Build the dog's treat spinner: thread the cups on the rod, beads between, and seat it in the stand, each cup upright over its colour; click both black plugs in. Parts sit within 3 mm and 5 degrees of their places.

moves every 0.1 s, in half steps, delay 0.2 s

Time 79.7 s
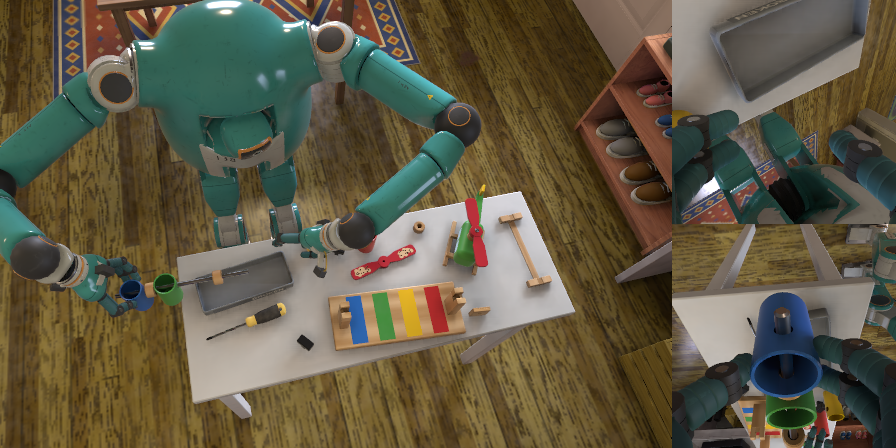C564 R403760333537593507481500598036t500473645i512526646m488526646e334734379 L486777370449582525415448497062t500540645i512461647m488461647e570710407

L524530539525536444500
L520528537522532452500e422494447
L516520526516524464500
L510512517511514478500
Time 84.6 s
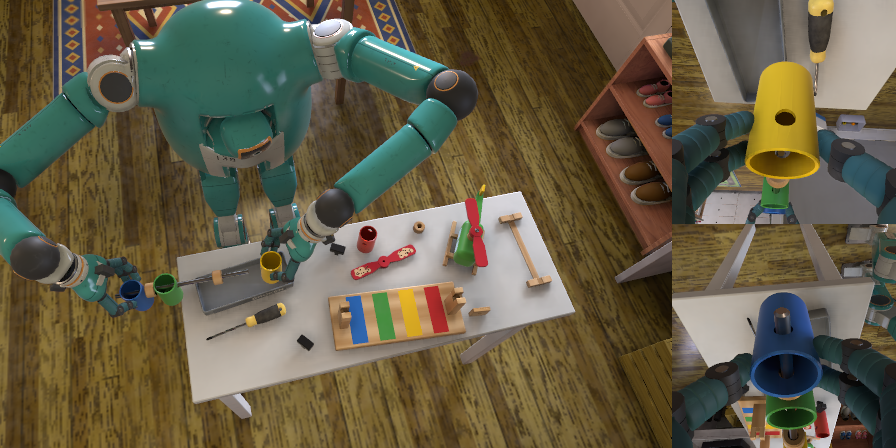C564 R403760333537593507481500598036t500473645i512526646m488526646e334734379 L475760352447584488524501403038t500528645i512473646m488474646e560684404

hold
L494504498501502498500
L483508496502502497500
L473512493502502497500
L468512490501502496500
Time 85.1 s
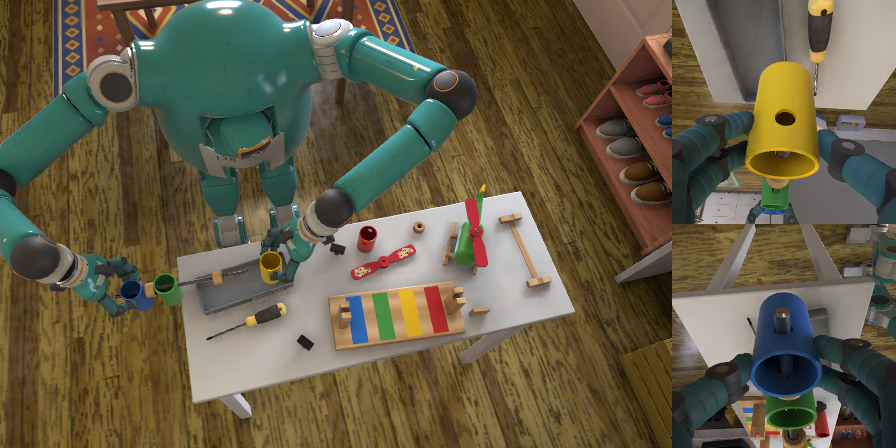C564 R403760333537593507481500598036t500473645i512526646m488526646e334734379 L474761351447584488523501403038t500528645i512473646m488474646e559684404

L465508490501502496500
L464502492
L464498492
L464498492
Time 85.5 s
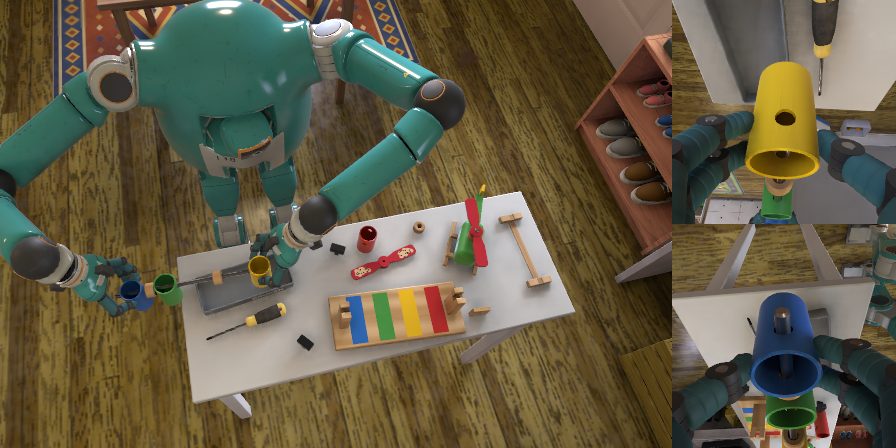C564 R403760333537593507481500598036t500473645i512526646m488526646e334734379 L468763350449586490522502402038t500528645i512473646m488474646e553684398

L460498491
L453500491
L443500487
L433498484
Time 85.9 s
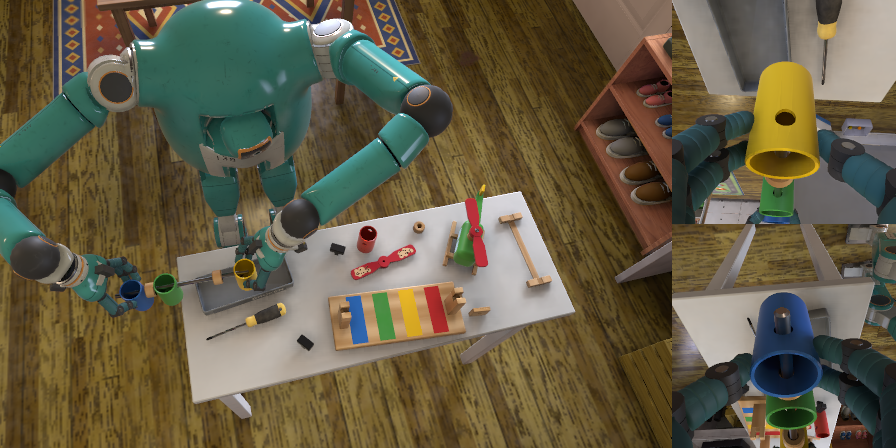C564 R403760333537593507481500598036t500473645i512526646m488526646e334734379 L460763348450586490522502402038t500528645i512473646m488474646e546684394

L428498483
L430498484
L445498488
L464498492
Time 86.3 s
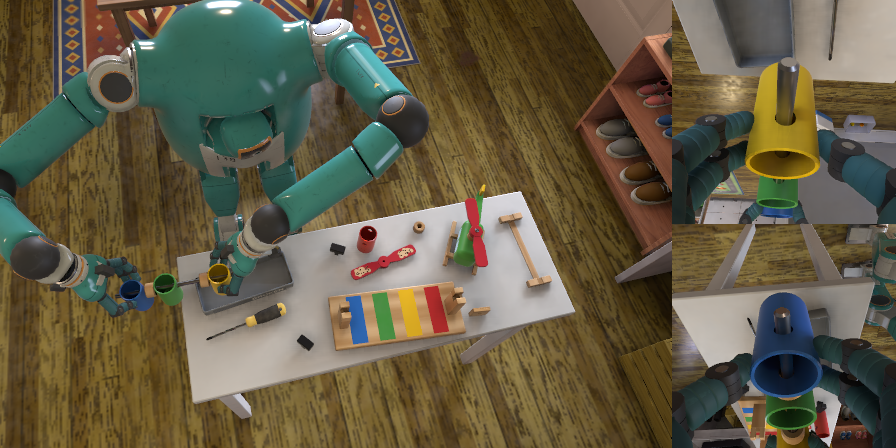C564 R403760333537593507481500598036t500473645i512526646m488526646e334734379 L446763345450586490522502402038t500528645i512473646m488474646e534684388

L482500497
L496500499499500502500
hold
hold
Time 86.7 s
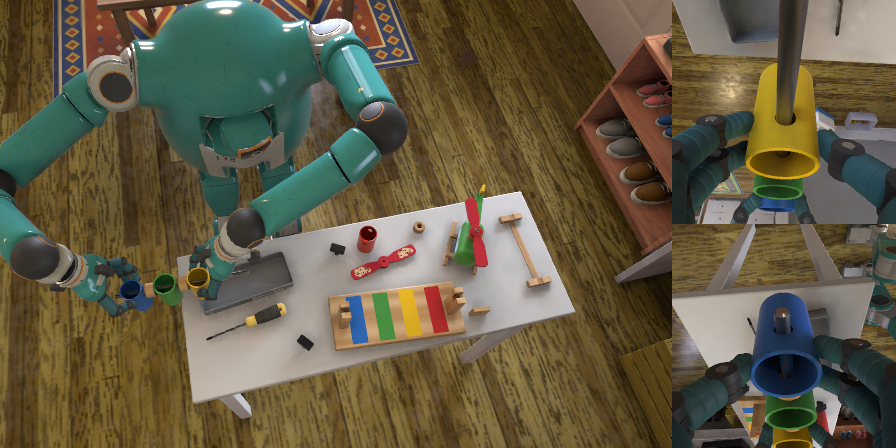C564 R403760333537593507481500598036t500473645i512526646m488526646e334734379 L437763343450586490522502402038t500528645i512473646m488474646e526685385

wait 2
Lt500489497i500509498m500509498
Lt500501500i500501500m500501500
Lt500502500i500499500m500499500
Lt500502500i500497500m500497500
Lt500502500i500496500m500496500
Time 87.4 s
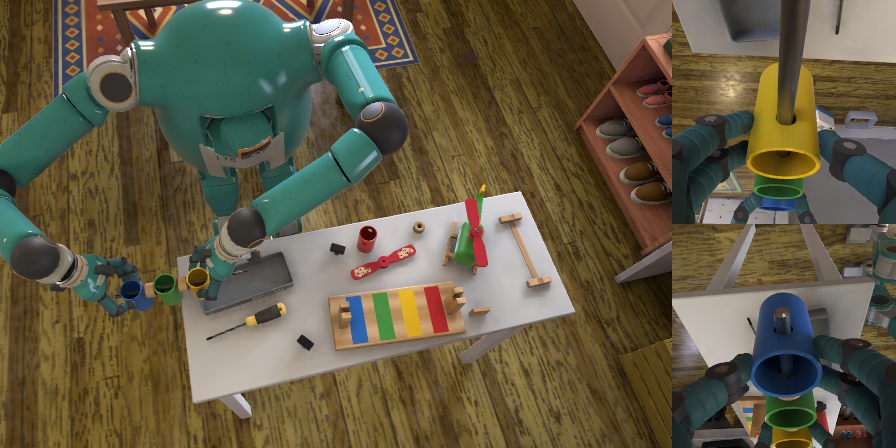C564 R403760333537593507481500598036t500473645i512526646m488526646e334734379 L437763343449586490522502402041t500530645i512472647m488473647e527685385

Lt500507500i500492500m500491500
Lt500506500m500493500
hold
Li500498500
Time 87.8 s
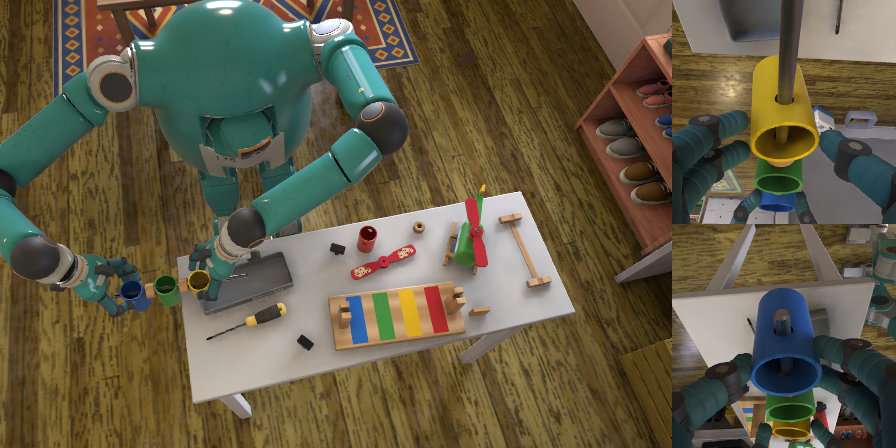C564 R403760333537593507481500598036t500473645i512526646m488526646e334734379 L437763343449586490522502402051t500534645i512467647m488467647e527685385

hold
R500498500500500497500
hold
hold
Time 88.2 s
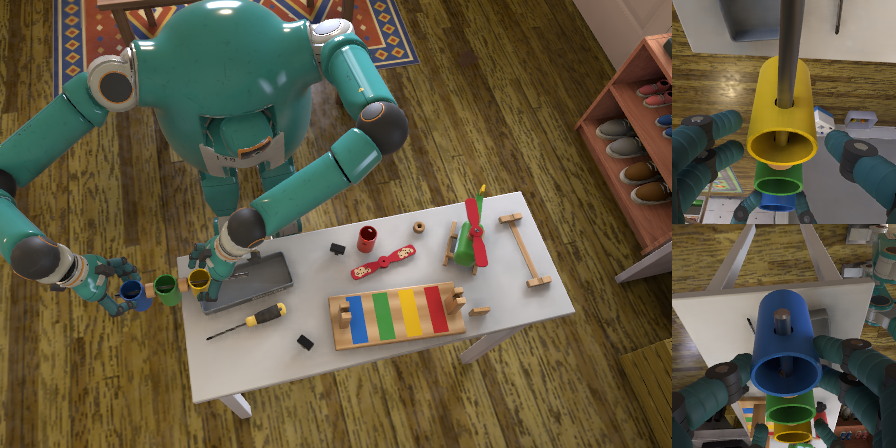C564 R403760333537593507481500598036t500473645i512526646m488526646e334734379 L437763343449586490522501402056t500537645i512464647m488464647e527685385

hold
hold
hold
hold
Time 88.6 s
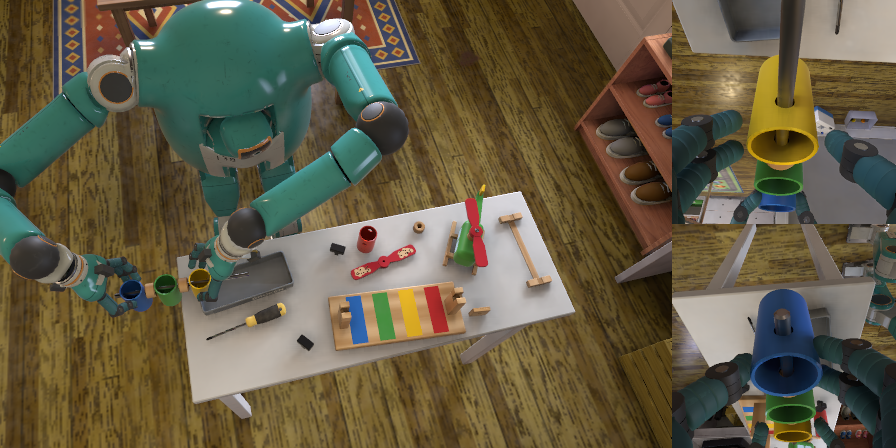C564 R403760333537593507481500598036t500473645i512526646m488526646e334734379 L437763343449586490522501402056t500537645i512464647m488464647e527685385

hold
hold
L508486503
L515470503
L519462504
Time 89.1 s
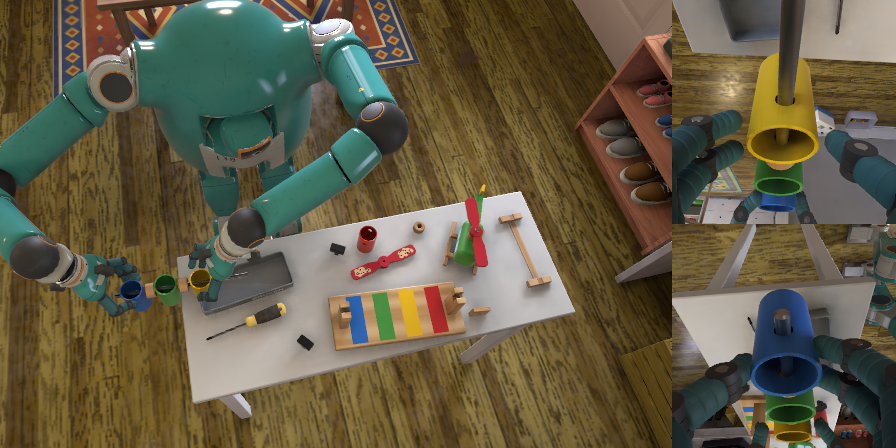C564 R403760333537593507481500598036t500473645i512526646m488526646e334734379 L437763343449586490522502402056t500537645i512464647m488464647e527685385

L518468506
L510480503
hold
hold
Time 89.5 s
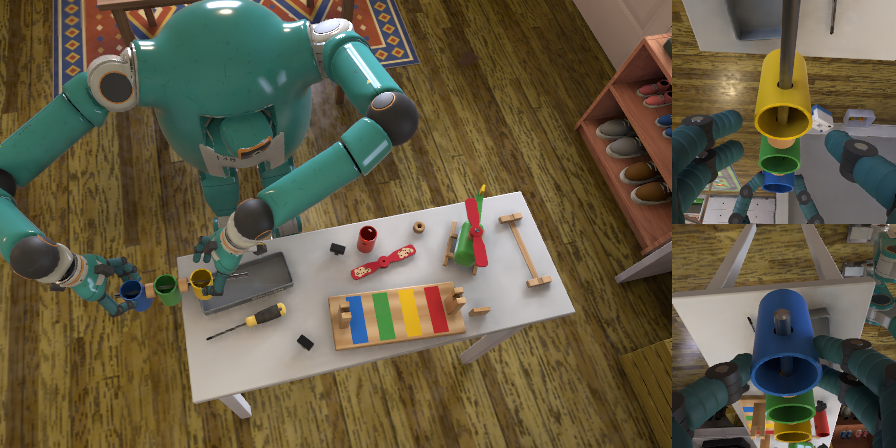C564 R403760333537593507481500598036t500473645i512526646m488526646e334734379 L441755344449586490522501402056t500537645i512464647m488464647e531682388

L500500500
hold
hold
hold
hold
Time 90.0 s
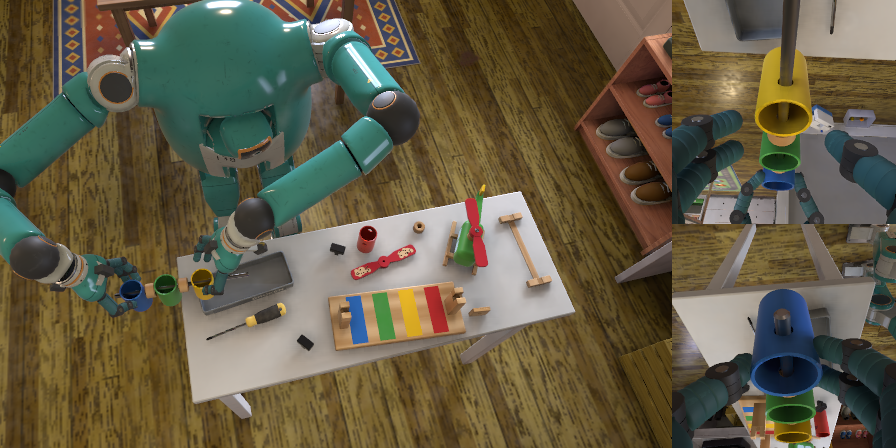C564 R403760333537593507481500598036t500473645i512526646m488526646e334734379 L441755344449586490521501402056t500537645i512464647m488464647e531681388

hold
R497498500 B500501500
R493498500m500471488 B500503500
R491498499 B500505500
R490500497 B500507500
R485500497 B500508500
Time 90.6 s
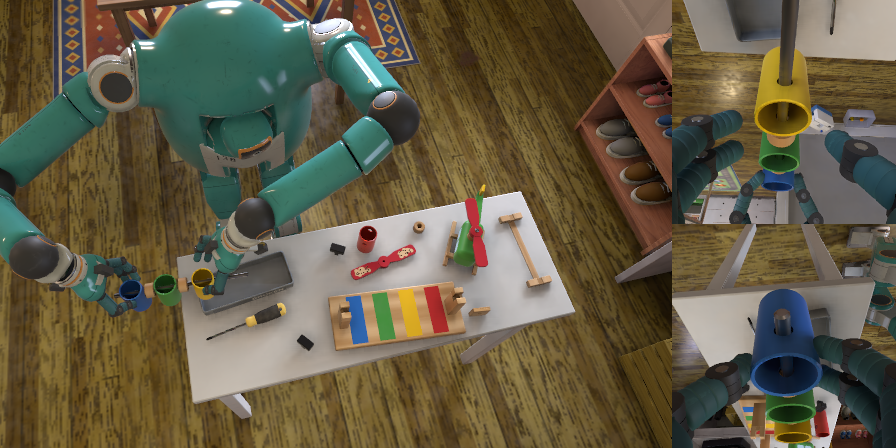C564 R403760333537593507481500598036t500473645i512526646m488526646e334734380 L441755344449586490521501402056t500537645i512464647m488464647e532681388

R481498496 B500510500
R479498495 B500511500
R477498494 B500512500
R473498493 B500513500
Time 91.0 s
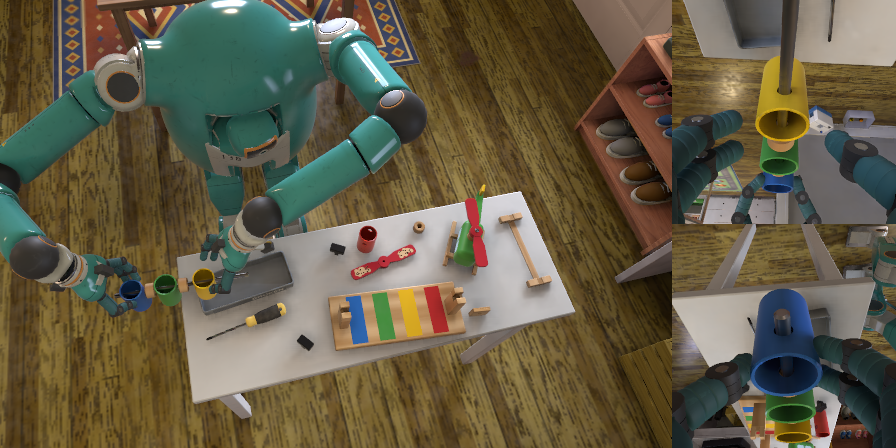C564 R403760333537593507481500598036t500473645i512526646m488526646e336734382 L445755345449586490521501402056t500537645i512464647m488464647e535681389

R472498495 B500515500
R470498493 B500516500
R471498492 B500516500
R470500493 B500516500
